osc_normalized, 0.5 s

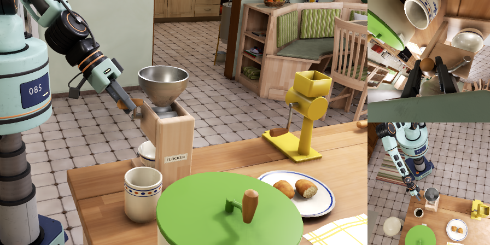R 691 -298 211, 71 3 -71, -58 58 -57, 26. Camera 1082 -1070 609, -29 85 -44, 93 35 6

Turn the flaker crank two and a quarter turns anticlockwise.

[-0.494, 0.487, -0.267, 0.000, 0.000, 0.000, 0.50]
